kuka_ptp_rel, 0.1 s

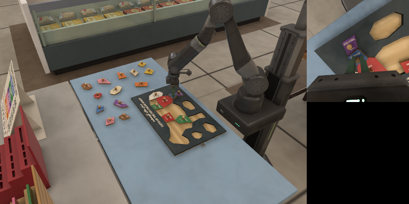R joints 35 39 101 0 39 -11, 370 -301 42, 0 0 -100, 41 91 0, 13. Torso joints 430. Base. Camera 1024 684 945, -36 -68 -64, -88 47 -1

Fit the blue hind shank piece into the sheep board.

PTP_REL {A1 0.04, A2 0.38, A3 0.08, A4 0.00, A5 -0.47, A6 -0.03}
GRIP(0.1)
